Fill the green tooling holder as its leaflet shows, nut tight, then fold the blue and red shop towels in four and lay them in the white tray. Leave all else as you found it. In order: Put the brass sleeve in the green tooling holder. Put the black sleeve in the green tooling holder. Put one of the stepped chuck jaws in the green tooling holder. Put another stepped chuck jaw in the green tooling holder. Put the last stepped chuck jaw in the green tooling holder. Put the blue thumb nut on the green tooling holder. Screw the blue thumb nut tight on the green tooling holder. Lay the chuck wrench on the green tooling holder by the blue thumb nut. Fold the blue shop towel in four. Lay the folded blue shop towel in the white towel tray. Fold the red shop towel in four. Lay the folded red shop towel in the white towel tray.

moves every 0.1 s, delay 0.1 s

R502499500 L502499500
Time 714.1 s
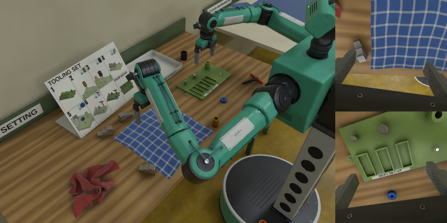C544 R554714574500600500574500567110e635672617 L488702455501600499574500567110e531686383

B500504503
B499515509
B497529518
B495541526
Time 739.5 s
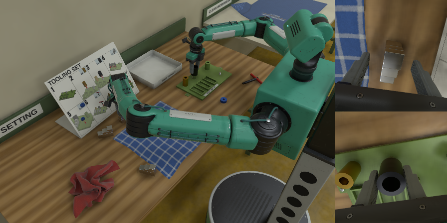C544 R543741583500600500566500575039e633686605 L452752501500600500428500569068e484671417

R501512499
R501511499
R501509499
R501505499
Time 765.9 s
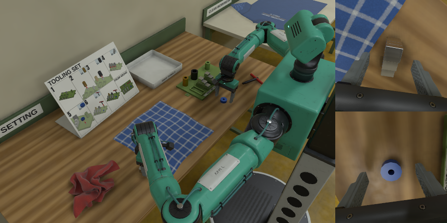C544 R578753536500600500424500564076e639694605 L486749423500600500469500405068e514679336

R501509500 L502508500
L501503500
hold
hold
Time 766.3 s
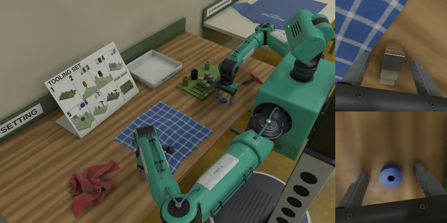C544 R578755536500600500424500564076e639696605 L486752423500600500469500405068e514679336

hold
R501500500500500501460 L501499500500500500460
R501500500500500501460 L501499500500500500460
R501500500500500500460 L501499500500500500460
R501500501500500500460 L501499500500500500460
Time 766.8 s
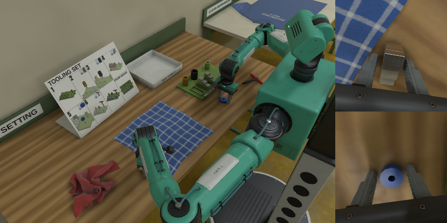C544 R579755535500600500423500564038e639696605 L486752423501600500469500405032e514679336

R501500500500500500490 L501499500500500500475
R501500500500500500490
R501500500500500501490
hold
hold
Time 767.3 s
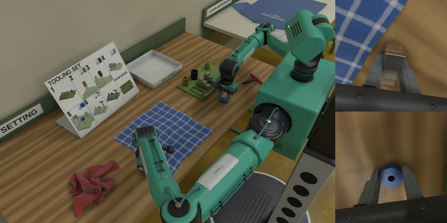C544 R578755535500600500423500564034e639696605 L486752423501600500469500405025e514679336

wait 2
R501495500 L501493500
R501488500 L501485500
R502476500 L502472501
R502465501500500500500e498480502 L503461502500499501500
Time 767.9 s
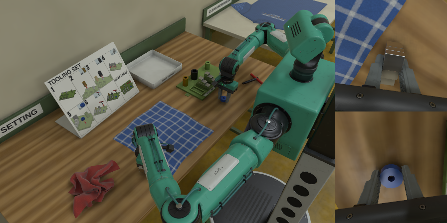C544 R578752535500600500423500564034e639695605 L486748423501600500469501405025e515679336

R502458504500497500500e499473502 L505456507500496501500
R501457507500493500500 L508458515500491500500e490492511
R502464514500485499500 L514469528500484500500e480487522
R502475521500477499500 L519481539500477500500e473485531
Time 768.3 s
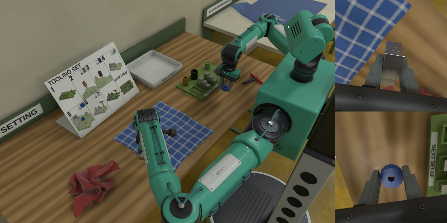C544 R579732539500600500416500554034e641682607 L489730430500600500483500401025e511676339

R503487526500472500500 L522492546500473500500e469486539
R503495527500469500500 L523496548500472500500e469487542
R503499527500469501500 L524498547501471500500e472487545
R503500527500469501500 L523498547501471500500
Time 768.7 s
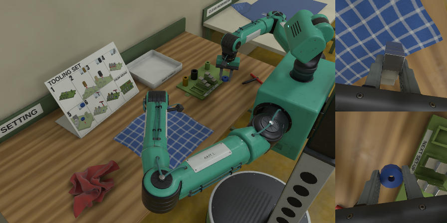C544 R579729549500600499402501518034e649680608 L497729448500600500520500402025e501671352

R503500527501469500500 L523497547501471500500
R503500528501469500500 L524498548501471500500
R503500527500468500500 L524499547501471500500
R503500527500468500500 L523498547500471499500e486488559
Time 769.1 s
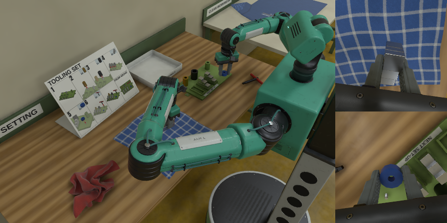C544 R580729563500600499407500464034e660682609 L508729471499600500565500424025e488666381

R503500527500469500500 L523498547500471499500e490487560
R503500527500469501500 L523498547501471500500
R503500527501468501500 L523498546501471500500
R502499526501468500500 L523497547501470500500
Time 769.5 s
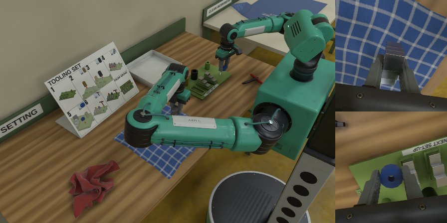C544 R581729575500600499434500425034e667682608 L518729492500600499591500460025e485661407

R502500526500469500500 L523498547501471500500e504495555
R502503527500469500500 L523499546501471500500e508494555
R503509525501471500500 L522498545500471500500e511495553
R502516520501475500500 L522498546501471500500e514497552
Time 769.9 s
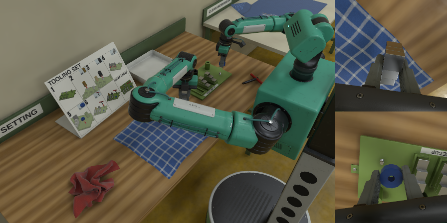C544 R582732587501600500475500403034e672683608 L528729514500600499600500503025e488659431

R501525512500484500500 L522498546501471500500e516498549
R500530506500492501500 L522498546501471500500e518499547
R501525501 L522498546501471500500e521499546
R501516499500499500500 L521499544501471500500e523501544
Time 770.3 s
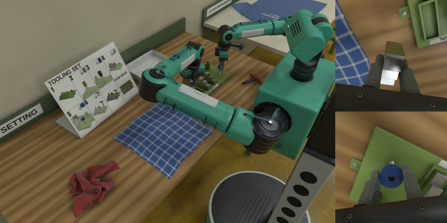C544 R582744591500600500491500400034e673686607 L537730535500600499589500546025e496658453

R500507498 L520503541501473500500e523504540
L517510536501477500500e522508536
R500499498 L510520524501484500500e515514525
L505526512501492500500e508517515
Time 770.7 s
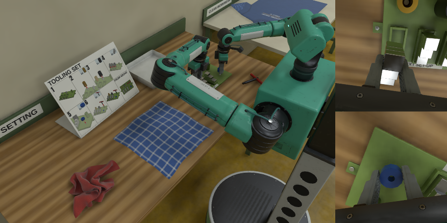C544 R582746591501600499491499400034e673687607 L545735551500600499568501573025e505661469

R500498498 L501524503501497500500e503515508
L499516500e501510504
L498507498
L499500498500500500500
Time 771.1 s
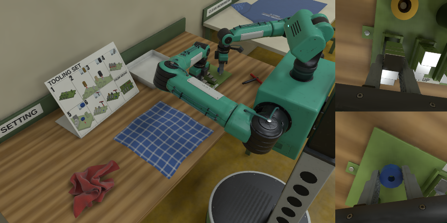C544 R582746591501600499491500400034e673687607 L545744552500600500566500575025e506665470

hold
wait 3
R500498497 L499497497
hold
R499498498
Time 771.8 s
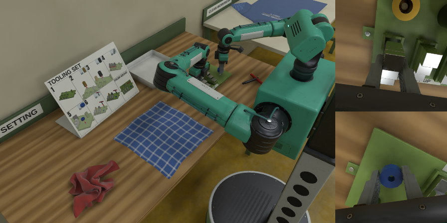C544 R582746591501600499491499400034e673687607 L545744552500600500566500575025e506665470

hold
hold
L500500499
L500502499
